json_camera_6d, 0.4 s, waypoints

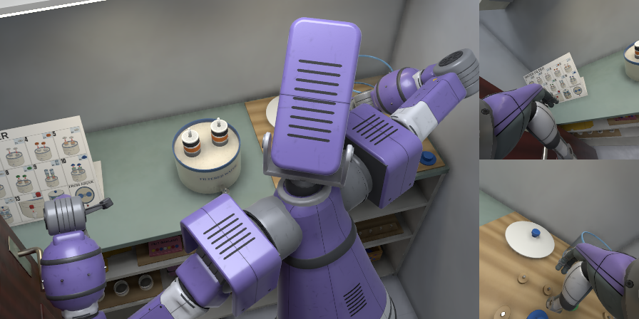R 339 -113 1615, 3 62 78, -12 -77 62, 56, tips 15 11 125, 24 82 125, 7 82 125, -10 40 66. L -380 158 1164, 3 62 78, 61 61 -51, 96, tips 15 12 123, 21 -106 124, 4 -106 125, -13 -107 122. Base. Camera 1307, -3 -63 -78
{"right": {"position": [0.339, -0.113, 1.615], "rotation": [-0.992, 0.115, -0.056, -0.125, -0.772, 0.623], "gripper": 0.056, "thumb": [0.015, 0.011, 0.125], "index": [0.024, 0.082, 0.125], "middle": [0.007, 0.082, 0.125], "ring": [-0.010, 0.040, 0.066]}, "left": {"position": [-0.380, 0.158, 1.164], "rotation": [0.795, -0.488, 0.360, 0.606, 0.610, -0.511], "gripper": 0.096, "thumb": [0.015, 0.012, 0.123], "index": [0.021, -0.106, 0.124], "middle": [0.004, -0.106, 0.125], "ring": [-0.013, -0.107, 0.122]}, "base": [0.000, 0.000, 0.000]}

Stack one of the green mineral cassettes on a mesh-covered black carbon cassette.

{"right": {"position": [0.428, -0.116, 1.673], "rotation": [-0.996, -0.049, 0.079, 0.088, -0.779, 0.621], "gripper": 0.055, "thumb": [0.015, 0.011, 0.125], "index": [0.024, 0.082, 0.125], "middle": [0.007, 0.082, 0.126], "ring": [-0.010, 0.040, 0.066]}, "left": {"position": [-0.380, 0.158, 1.164], "rotation": [0.795, -0.487, 0.361, 0.606, 0.609, -0.512], "gripper": 0.096, "thumb": [0.015, 0.012, 0.123], "index": [0.021, -0.106, 0.124], "middle": [0.004, -0.106, 0.125], "ring": [-0.013, -0.107, 0.122]}, "base": [0.000, 0.000, 0.000]}
